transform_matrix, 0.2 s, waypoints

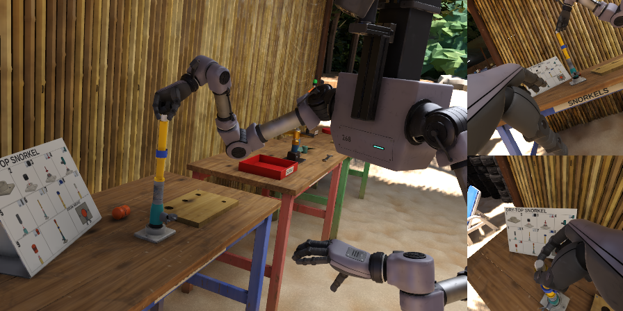R 559 -372 387, 34 56 -75, 75 -65 -15, 8, tips 15 29 124, 22 60 126, 5 45 62, -12 43 55, -28 40 50. L 390 182 121, 17 -64 -75, -52 59 -62, 96, tips 15 12 123, 26 -105 124, 5 -106 125, -16 -106 122, -40 -102 103. Base. Camera 1113 832 587, -55 -80 -22, -83 54 11
right matrix: 0.572 0.746 0.341 0.559 0.512 -0.649 0.563 -0.372 0.641 -0.147 -0.753 0.387; gripper: 0.008; thumb: 0.015 0.029 0.124; index: 0.022 0.060 0.126; middle: 0.005 0.045 0.062; ring: -0.012 0.043 0.055; little: -0.028 0.040 0.050
left matrix: -0.839 -0.516 0.173 0.390 -0.494 0.587 -0.642 0.182 0.229 -0.624 -0.747 0.121; gripper: 0.096; thumb: 0.015 0.012 0.123; index: 0.026 -0.105 0.124; middle: 0.005 -0.106 0.125; ring: -0.016 -0.106 0.122; little: -0.040 -0.102 0.103
base: 0.000 0.000 0.000

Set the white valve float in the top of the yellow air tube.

right matrix: 0.577 0.742 0.341 0.552 0.511 -0.653 0.559 -0.385 0.638 -0.148 -0.756 0.390; gripper: 0.017; thumb: 0.015 0.024 0.124; index: 0.023 0.067 0.126; middle: 0.005 0.044 0.068; ring: -0.012 0.040 0.061; little: -0.027 0.038 0.055
left matrix: -0.839 -0.516 0.173 0.390 -0.494 0.587 -0.642 0.182 0.230 -0.624 -0.747 0.121
